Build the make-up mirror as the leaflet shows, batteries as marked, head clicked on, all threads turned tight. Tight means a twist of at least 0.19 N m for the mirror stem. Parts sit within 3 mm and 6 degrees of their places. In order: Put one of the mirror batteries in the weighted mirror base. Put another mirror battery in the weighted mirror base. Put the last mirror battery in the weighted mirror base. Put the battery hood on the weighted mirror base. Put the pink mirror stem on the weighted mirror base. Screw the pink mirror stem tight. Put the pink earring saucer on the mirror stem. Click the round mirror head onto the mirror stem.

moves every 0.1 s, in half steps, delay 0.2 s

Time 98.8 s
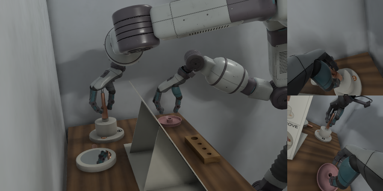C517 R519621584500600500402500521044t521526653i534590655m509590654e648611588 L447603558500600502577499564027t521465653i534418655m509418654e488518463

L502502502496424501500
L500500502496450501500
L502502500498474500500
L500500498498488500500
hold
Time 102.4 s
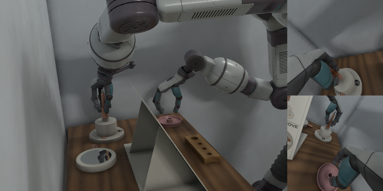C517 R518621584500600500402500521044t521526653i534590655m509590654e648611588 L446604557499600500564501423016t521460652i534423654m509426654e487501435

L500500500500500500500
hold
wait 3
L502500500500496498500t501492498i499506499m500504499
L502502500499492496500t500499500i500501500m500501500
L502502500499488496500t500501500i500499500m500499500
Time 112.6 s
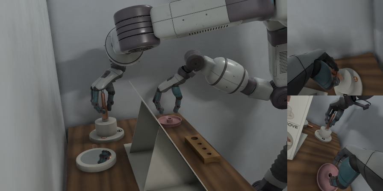C517 R518621584500600500402500521044t521526653i534590655m509590654e648611588 L447604557500600500581500558017t521461653i534422655m509426653e488518465

L498500500504598497500e498466409
L500500500504598497500
L500500500504596497500e505470428
L500500500504592497500
L500500502504572497500e502466471
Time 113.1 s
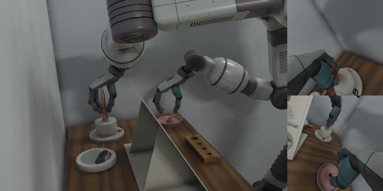C517 R518621584500600500402500521044t521526653i534590655m509590654e648611588 L447604557500600499596500471015t521460652i534422655m508426653e487508442

L500500502504550497500
L502500502502526498500i498511497
L502500502502510498500
L502500502
hold
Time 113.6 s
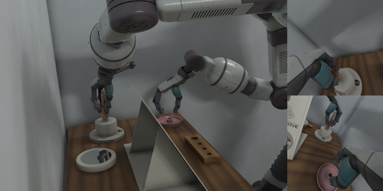C517 R518621584500600500402500521044t521526653i534590655m509590654e648611588 L446604557499600500565500424015t521460652i534422655m508426653e487501435

L502500500500500500500
hold
hold
hold
Lt502486496m500506498
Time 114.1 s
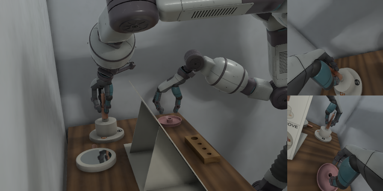C517 R518621584500600500402500521044t521526653i534590655m509590654e648611588 L446604557499600500563501422015t521460652i534422655m508426653e487501435

L502500502500496498500t501493498i499506498m500503499
L503500504500492498500t500501500i500500501m500500499
L503500504500488498500i500499500m500499500
L502498502500482498500
L502498502500466498500t501501500i500499499m500499500
L503498504500446498500i500499500e499526516
L503500504500424500500t500504500i500497500m500498499
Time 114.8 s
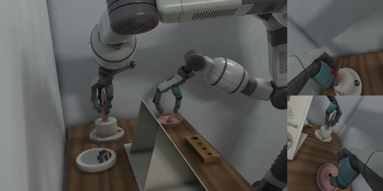C517 R518621584500600500402500521044t521526653i534590655m509590654e648611588 L447604557500600500569500427019t521461652i535420655m508424654e487502435

L501498504498406502500t500502500e497532557
L501500504498398502500m500499499e496530578
L499496504498398502500e498528591
L498502502498398500500
L499498504498396500500t500501501i499500500m500498501e508536600
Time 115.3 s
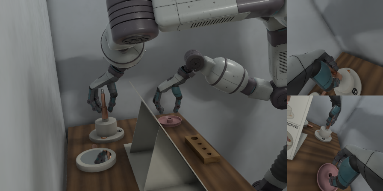C517 R518621584500600500402500521044t521526653i534590655m509590654e648611588 L447603557500600501599500487025t521464652i535417655m508421653e487510445

L500502502496396501500t500502501i499501500
L501498504496398501500m501497502e516542601
L502502502496398501500m501498501
L500500502496402501500t500501500e524542589
L500500500496424501500
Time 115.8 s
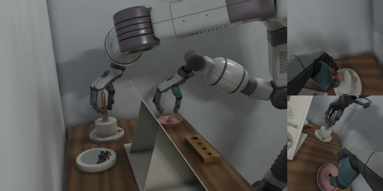C517 R519621584500600500402500521044t521526653i534590655m509590654e648611588 L447604557500600502571498570027t521465653i534417655m508419654e489520467

L502500500496448501500
L502502500498472500500
L500500500498486500500
L500498500
hold
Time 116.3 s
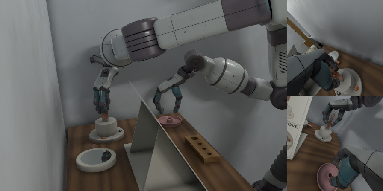C517 R519621584500600500402500521044t521526653i534590655m509590654e648611588 L447604558500600501520500598028t521466653i534418655m509418655e493528482

hold
hold
Lt501496500i500505500m500504500
L500500500500502500500t501495500i500506500m500505500
Lt500495500i500507500m500505500
L500500500500502500500t500499500i500502499m500505500
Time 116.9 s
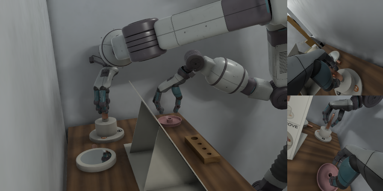C517 R519621584500600500402500521044t521526653i534590655m509590654e648611588 L447604558500600500518500598027t521466653i534419655m509418655e494528483

L500500500500504500500t500501500m500505500
L500500500500506500500m500505500
L500502500500508500500t500498500i500502500m500500499
L500502500502514500500t501490498i499505499m500502498
L500504502502532500500t501484496i499507498m500505497e490484475
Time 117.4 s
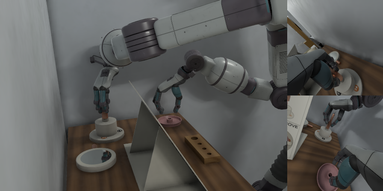C517 R519621584500600500402500521044t521526653i534590655m509590654e648611588 L447604557500600500521500598020t521464654i534422655m509426655e494528482

L500504500500552500500t501486496
L500504498500576500500i499508497
L498502500502592500500t501486496i498509498m499507498e478458425
L498502500502598498500t502484495i498510497
L498502500502600498500t502482495i498511497m499508497e484456411
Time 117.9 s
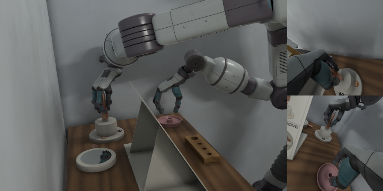C517 R519621584500600500402500521044t521526653i534590655m509590654e648611588 L447604557499600500556501583016t521461653i534423654m509426654e491523473

L500504500502600500500
L500504500504600499500e493464406
L500504500504598497500
L500504502502598498500e501470419
L500504502504596497500
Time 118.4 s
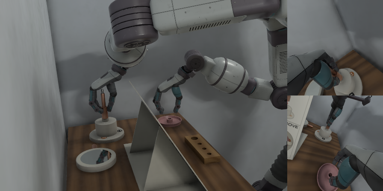C517 R519621584500600500402500521044t521526653i534590655m509590654e648611588 L447604557499600499600501507016t521461653i533423655m508427654e487512451

L502504502504592497500e504466449
L502504502504572497500
L502502502502550498500
L503502504502526498500
L503502504502510498500
